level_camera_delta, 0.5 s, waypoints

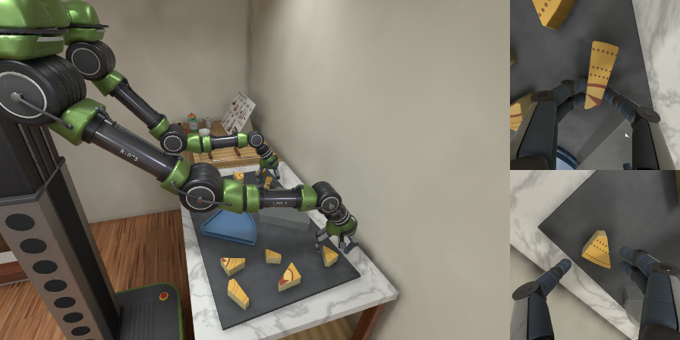R 290 636 595, 2 99 13, -99 0 13, 69, tips 0 -44 146, 12 43 147, -12 43 147. L 88 660 1022, 0 100 0, 99 0 -13, 21, tips 0 20 145, 12 -18 147, -12 -20 147. Base. Camera 1585, 2 50 87, 100 -4 0

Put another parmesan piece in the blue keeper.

R500500500500500500501t500500500i500500500m500500500 L498484498500500500484t500490496i500507498m500508497 B500500500
